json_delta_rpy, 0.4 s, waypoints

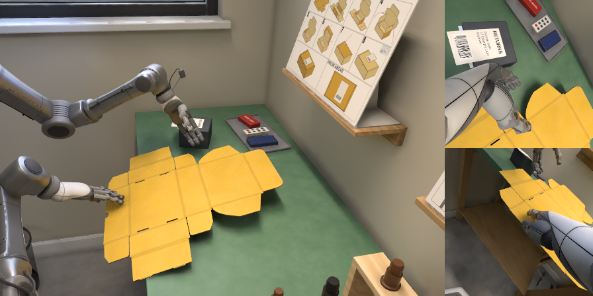R 329 96 768, 5 2 -100, 95 29 6, 40, tips 30 104 101, 29 155 104, 5 167 109, -19 156 105. L 704 246 910, 27 -83 -48, -39 -56 73, 84, tips 11 -1 134, 25 -101 135, 6 -101 135, -11 -102 131. Base. Camera 446 -803 1495, 28 82 -51, 95 -30 3

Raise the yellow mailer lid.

{"right": {"position": {"x": -0.2, "y": 0.1, "z": -0.6}, "rotation": {"roll": -0.1, "pitch": 0.3, "yaw": -0.1}, "grip": 0.37, "thumb": {"thumb_x": 0.0, "thumb_y": 0.0, "thumb_z": 0.1}, "index": {"index_x": -0.3, "index_y": 0.1, "index_z": 0.0}, "middle": {"middle_x": 0.0, "middle_y": -3.6, "middle_z": 4.4}, "ring": {"ring_x": 0.4, "ring_y": -0.3, "ring_z": 0.2}}, "left": {"position": {"x": 12.9, "y": -2.7, "z": 4.0}, "rotation": {"roll": -4.5, "pitch": 1.9, "yaw": 5.8}, "grip": 0.80, "thumb": {"thumb_x": -0.3, "thumb_y": 0.3, "thumb_z": -0.1}, "index": {"index_x": 0.0, "index_y": -0.6, "index_z": 0.5}, "middle": {"middle_x": 0.0, "middle_y": -0.3, "middle_z": 0.0}, "ring": {"ring_x": 0.0, "ring_y": 0.2, "ring_z": 0.0}}, "base": {"forward": -0.1, "left": -0.1, "turn_left": 0.0}}
